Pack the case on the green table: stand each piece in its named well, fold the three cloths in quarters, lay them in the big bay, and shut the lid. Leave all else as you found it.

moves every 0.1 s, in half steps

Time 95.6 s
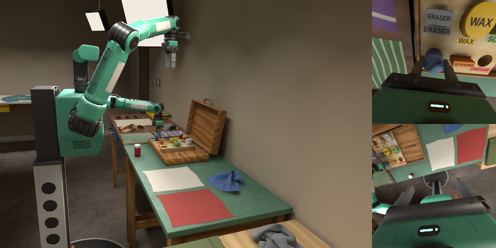C514 R480518620500600499529499404110e437486539 L454649741500600500529500404049e362590757

L498508498
L498508498
L498508498
L498508498
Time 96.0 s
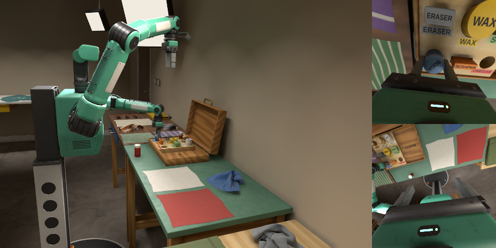C514 R480518620500600499529499404110e437486539 L454651741500600500529500404049e362590757

L498508498
L498508498
L498496498
hold
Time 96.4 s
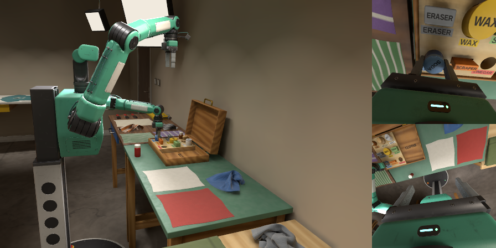C514 R480518619500600500529500404110e437486539 L453652741500600500529500404049e362591757

hold
hold
hold
hold
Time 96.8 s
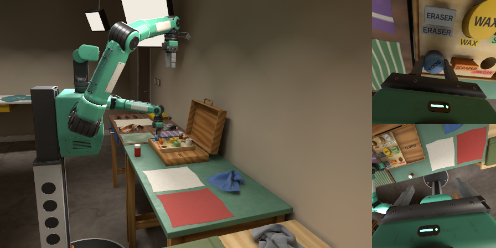C514 R480518620500600499529499404110e437487539 L454652741500600500529500404049e362591757

L498498498500500500510
L498498498500500500509
hold
hold
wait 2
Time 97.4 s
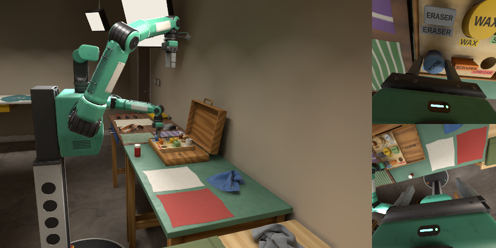C514 R480518619500600500529499404110e437487539 L454652741500600500529500404058e362591757

L498484498
L498468498
L497444495
L494428489500500500495
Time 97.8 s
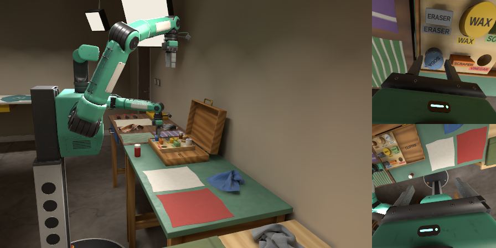C514 R480518620500600499529499404110e437487539 L453646741500600500529500404058e362589757

L485438464
L472460437500500500495
L465482421
L462492417
